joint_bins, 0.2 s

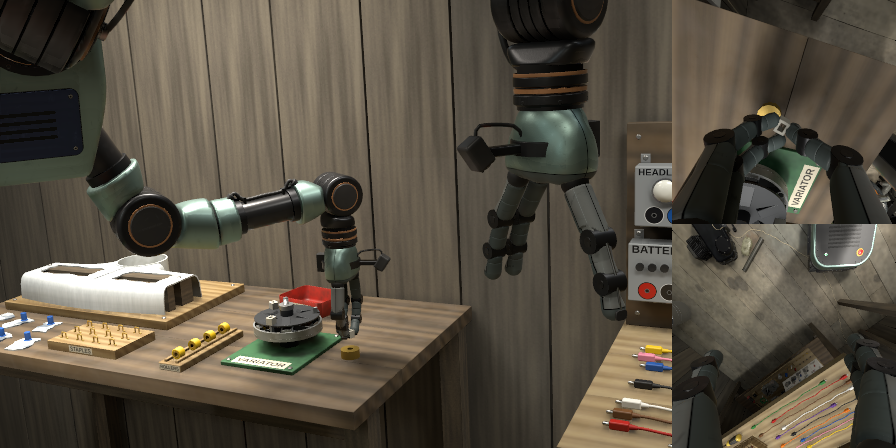R joints -30 130 108 -61 50 108, 447 -432 1121, 0 0 -100, 0 100 0, 126, tips 0 -75 146, 12 74 147, -12 74 147. L joints 21 1 75 1 -95 51, 530 244 861, 0 0 -100, -63 -78 0, 2, tips 0 10 145, 12 -12 147, -12 -5 145. Torso joints 836. Base. Camera 28 -982 1323, 37 91 -21, 92 -39 -7

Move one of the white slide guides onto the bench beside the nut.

128 128 128 128 128 128 255 128 128 128 128 128 128 128 128 128 133 116 109 117 143 91 0 128 127 128 128 128 128 128 128 128 128 128 128 128
